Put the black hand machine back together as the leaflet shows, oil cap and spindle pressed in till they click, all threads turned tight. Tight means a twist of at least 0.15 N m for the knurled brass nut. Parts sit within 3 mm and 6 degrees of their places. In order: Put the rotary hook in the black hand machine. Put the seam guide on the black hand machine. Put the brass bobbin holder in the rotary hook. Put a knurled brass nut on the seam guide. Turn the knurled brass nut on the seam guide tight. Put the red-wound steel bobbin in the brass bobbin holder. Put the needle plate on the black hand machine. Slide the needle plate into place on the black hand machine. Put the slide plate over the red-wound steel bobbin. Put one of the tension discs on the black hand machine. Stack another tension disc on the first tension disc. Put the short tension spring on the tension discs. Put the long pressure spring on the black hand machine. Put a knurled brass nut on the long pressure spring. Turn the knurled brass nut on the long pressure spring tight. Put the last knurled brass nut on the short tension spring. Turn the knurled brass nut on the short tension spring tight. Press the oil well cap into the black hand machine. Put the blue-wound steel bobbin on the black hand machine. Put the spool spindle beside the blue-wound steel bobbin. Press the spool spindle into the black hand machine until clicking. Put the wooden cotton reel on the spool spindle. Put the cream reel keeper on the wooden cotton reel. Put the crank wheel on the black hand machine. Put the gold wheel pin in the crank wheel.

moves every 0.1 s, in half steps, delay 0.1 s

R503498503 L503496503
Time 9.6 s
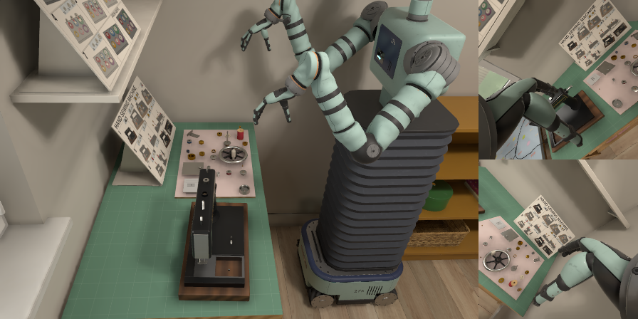C536 R520632611500600500400500494081t513490603i518589604m503590605e581649604 L530646501500600500600500506081t513510603i518411604m503410605e598656481

B501502500
B504508502
R501496499 B509517503
B514525505
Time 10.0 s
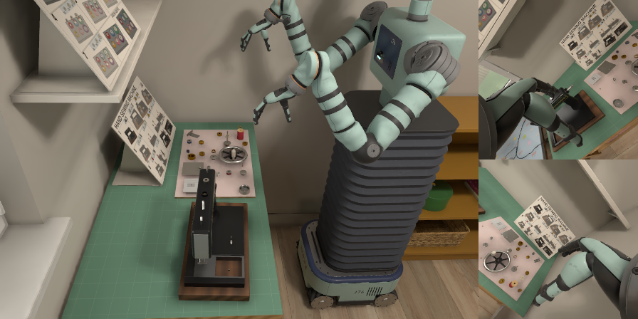C536 R520633610500600500400500493081t513490603i518589604m503590605e581649603 L529646499500600500600500507081t513510603i518411604m503410605e597656480

B518533506
B521540508
B524547509
B527552510
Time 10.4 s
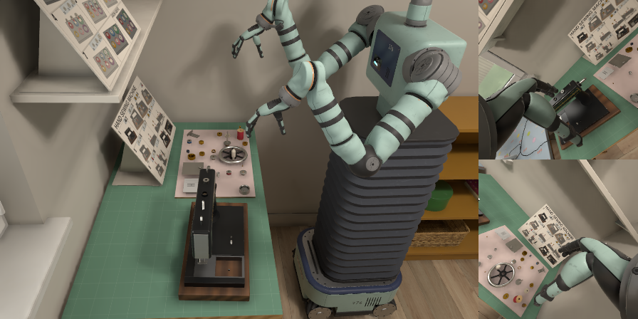C536 R511633590500600500400500491081t513490603i518589604m503590605e574649587 L523646480500600500600500509081t513510603i518411604m503410605e593656465

B529555510
B530558511
B531560511
B531560511
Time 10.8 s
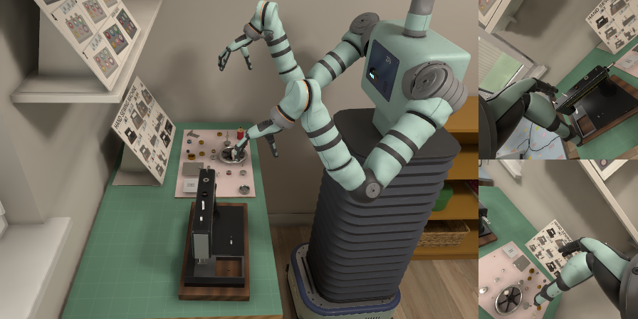C536 R499633560500600500401500488081t513490603i518589604m503590605e562649560 L515646450500600500599500512081t513510603i518411604m503410605e585656438

B531560511
B530558511
B528554511
B526550510
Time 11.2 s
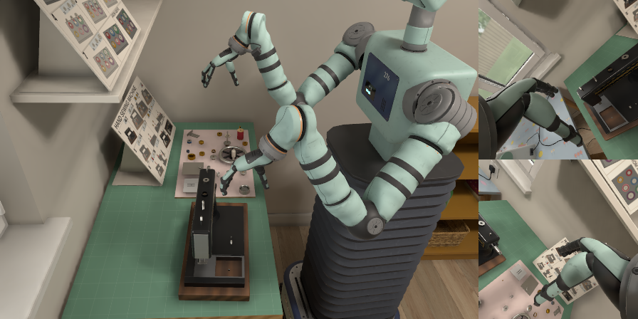C536 R488633527500600500401500485081t513490603i518589604m503590605e551649530 L508647418500600500599500515081t513510603i518411604m503410605e578656409

B523545508
B520538507
B516531506
B512523505
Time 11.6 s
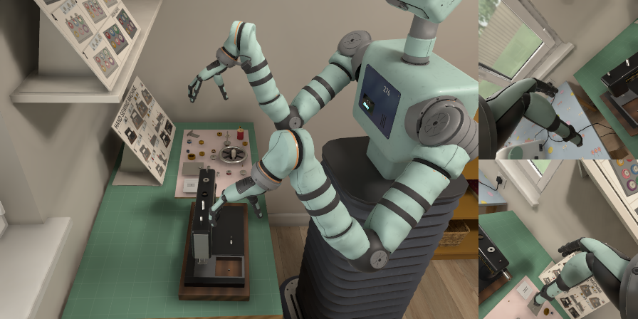C536 R481632504500600500402500482081t513490603i518589604m503590605e543649507 L503647395500600500598500518081t513510603i518411604m503410605e573656387

B508514503
B504506501
hold
hold
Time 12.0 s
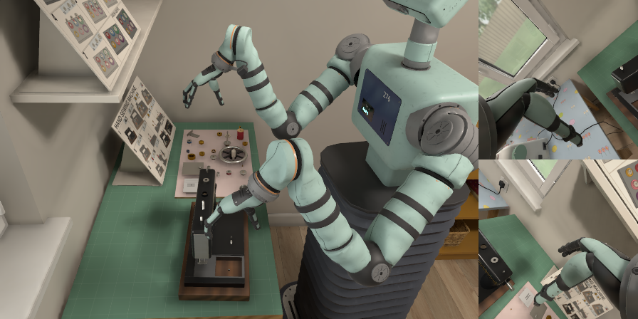C536 R479633498500600500402500482081t513490603i518589604m503590605e541649498 L502646389500600500598500518081t513510603i518411604m503410605e572656379

hold
hold
hold
hold
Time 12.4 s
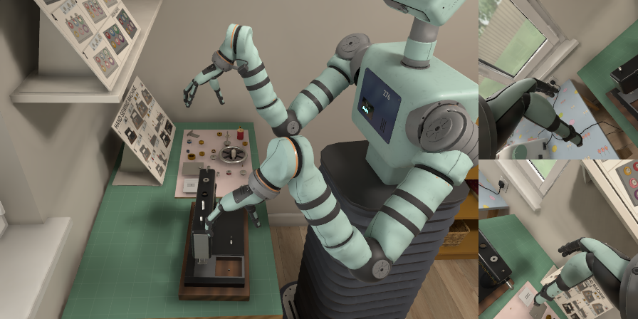C536 R479632498500600500402500482081t513490603i518589604m503590605e541649499 L502646390500600500598500518081t513510603i518411604m503410605e572656379

hold
hold
hold
R500494506499500501500
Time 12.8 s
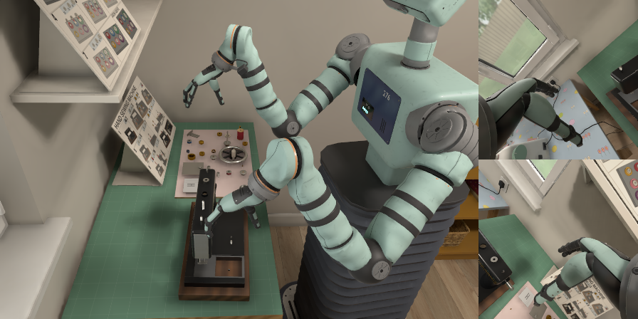C536 R479632498500600500402500482081t513490603i518589604m503590605e541649499 L502646390500600500598500518081t513510603i518411604m503410605e572656379

R493490507495502506500
R488482513489504512500e485508538
R483472522485504516500e477510557
R480462528481504521500e473512575
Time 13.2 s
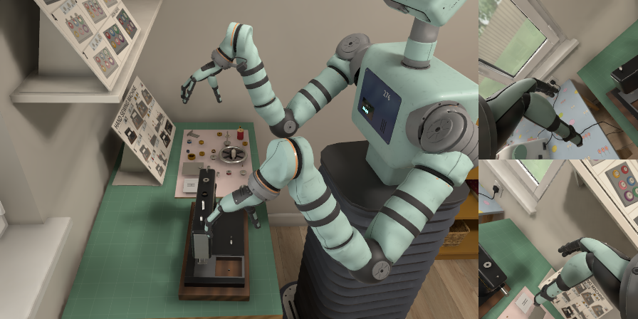C536 R477630500494600495402493484081t513490603i518589604m503590605e539650502 L502646389500600500598500518081t513510603i518411604m503410605e572656379

R483456531477502525500e475512595
R489454533475498526500e479512615
R498462541474496523500e485512634
R509478556480496517500e502512651
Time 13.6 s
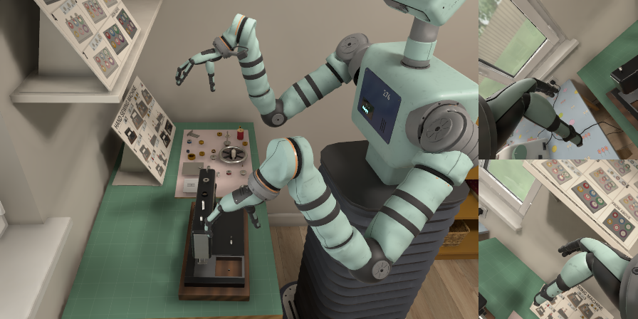C536 R472621506476595479404473487081t513490603i518589604m503590605e534652522 L502646390500600500598500518081t513510603i518411604m503410605e572656379

R521502582485496508500e526510667
R531522613492500501500e555506679
R545534636500504494500e583496683
R560532644508506491500e604476675
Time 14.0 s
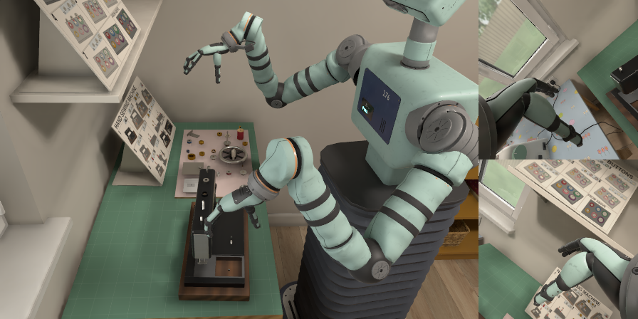C536 R477623525472592472406468489081t513490603i518589604m503590605e539654557 L502646390500600500598500518081t513510603i518411604m503410605e572656379

R570522629514506491500e615452660
R577510600518500489500e613426640
R578502566520496486500e602406614
R572496537520492483500e586392587
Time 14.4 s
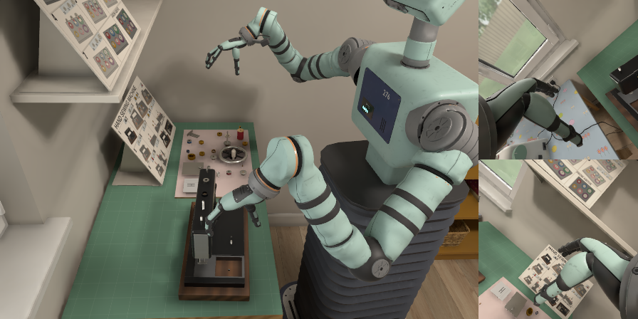C536 R493628551478596483404476488081t513490603i518589604m503590605e564644592 L502646390500600500598500518081t513510603i518411604m503410605e572657379

R563496513519488482500e568386563
R555498495519486482500e548390542
R547500486516488482500e534402528
R539502483512488484500e524416516
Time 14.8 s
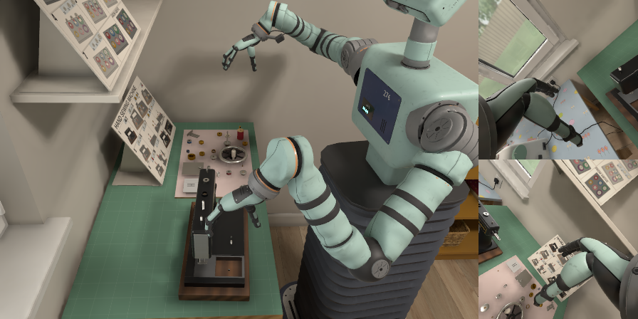C536 R506628553491600495403490478081t513490603i518589604m503590605e579622607 L502646390500600500598500518081t513510603i518411604m503410605e572657379

R530502484506490487500e515438508
R522502487505494491500
hold
hold
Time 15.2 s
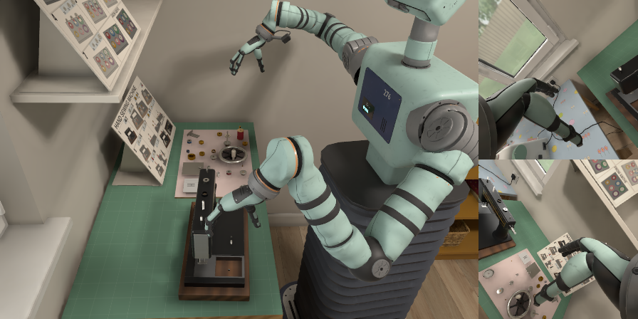C536 R511629551500600500404500472081t513490603i518589604m503590605e583608608 L502646390500600500598500518081t513510603i518411604m503410605e572656379

hold
hold
R504496498
R505494497
R505494497
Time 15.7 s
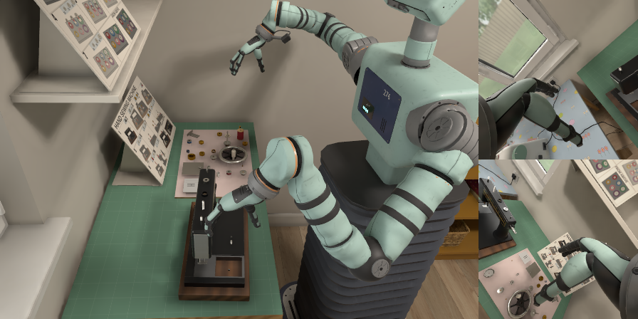C536 R511629551500600500404500472081t513490603i518589604m503590605e583608608 L502646390500600500598500518081t513510603i518411604m503410605e572656379

hold
hold
hold
R503502500e501498501 L501502499e503498481
R503512500e503504500 L501514499e509498463
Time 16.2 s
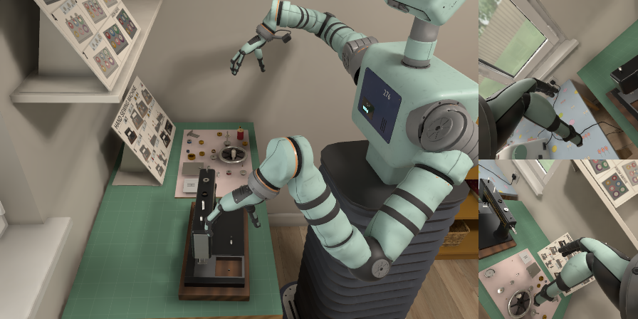C536 R512629550500600500404500472081t513490603i518589604m503590605e583608608 L502646390500600500598500518081t513510603i518411604m503410605e572656379

R503526497e500518500 L503528497e511504451
R500536497e500530500 L503538497e511510448
R500546497e499542499 L501548499e511514451
R501550499499500499500e499546499 L501552499501500499500e513516455
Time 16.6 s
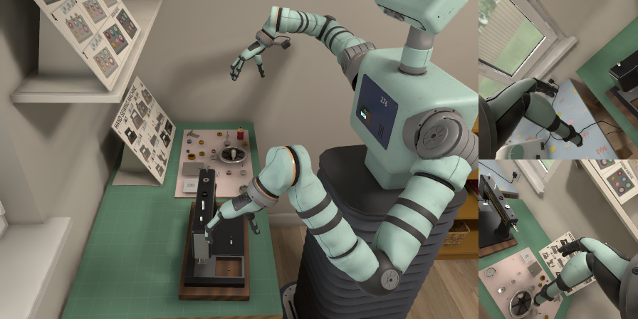C536 R512635550500600500404500472081t513490603i518589604m503590605e583611609 L502653390500600500598500518081t513510603i518411604m503410605e574657370

R503544500e499546499 L501544499e508516464
R503538500e496544499 L503536500e504516469
R503536500e496542499 L503536500e502516470
R503538500e496544499 L501538499e502516470
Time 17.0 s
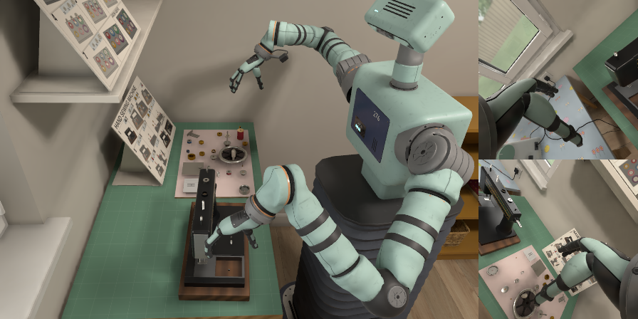C536 R511646550501600499404501472081t513490603i518589604m503590605e583622608 L501664390501600500598499518081t513510603i518411604m503410605e576661361

R503538500501500499500e496546499 L501538499e501516472
R501538499e494546498 L503538500e500516473
R501538499e496546499 L503538500e500516473
R503538500e496550499 L501538499e500514473
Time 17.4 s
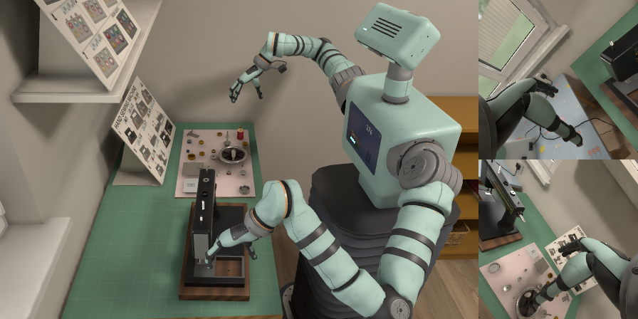C536 R511655550501600500404501472081t513490603i518589604m503590605e582632608 L501673390501600500598499518081t513510603i518411604m503410605e576665355

R503538500e497550497 L503538500e498510475
R503538500e499548499 L503536500e500508476
R503536500e499544499 L504534498e500504476
R503532500e499542499 L503530500e498498475
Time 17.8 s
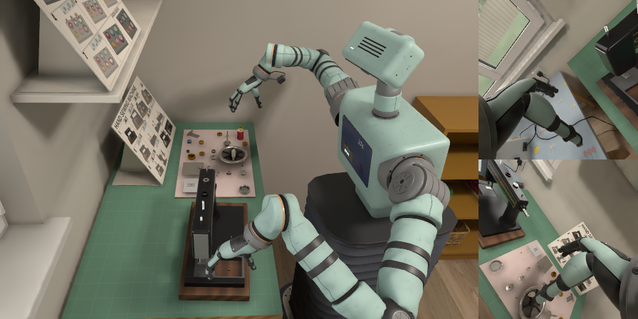C536 R511665550501600500404501472081t513490603i518589604m503590605e582643608 L501682390501600500598499518081t513510603i518411604m503410605e576667349

R506524500500500503500e497542497 L503524500e497494476
R506514500e499528499 L503512500e499484480
R504502501e500506500 L506500500500500503500e502476489
Le504484496
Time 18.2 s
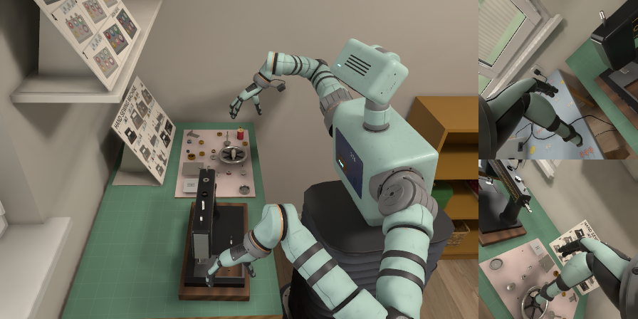C536 R512671550500600500404500472081t513490603i518589604m503590605e582652608 L502688390501600500598499518081t513510603i518411604m503410605e576665344

hold
hold
L500500500
hold
